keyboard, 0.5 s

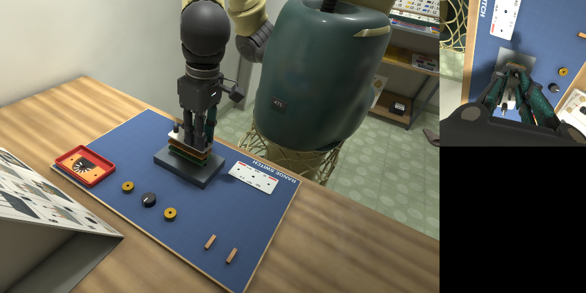R -11 374 464, 0 100 0, -52 0 -85, 22. Camera 1291, 6 65 76, 100 -10 0

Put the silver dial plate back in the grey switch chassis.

> d13 r43 s2
